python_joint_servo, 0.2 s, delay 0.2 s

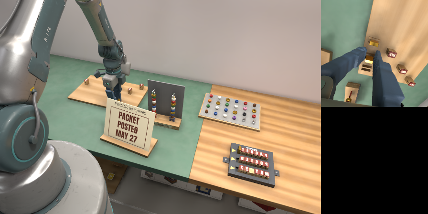R joints 11 49 105 1 26 96, 558 -97 38, 0 1 -100, 95 -30 0, 22. Torso joints 294. Base. Camera -249 -298 686, 76 0 -65, 2 -100 2
arm.servo_j([0.185, 0.855, 1.825, 0.010, 0.462, 1.682])
arm.gripper.move(0.022)
torso.move(0.294)
base.move(0.000, 0.000, 0.000)

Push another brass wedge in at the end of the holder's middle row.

arm.servo_j([0.185, 0.857, 1.824, 0.011, 0.463, 1.681])
arm.gripper.move(0.014)
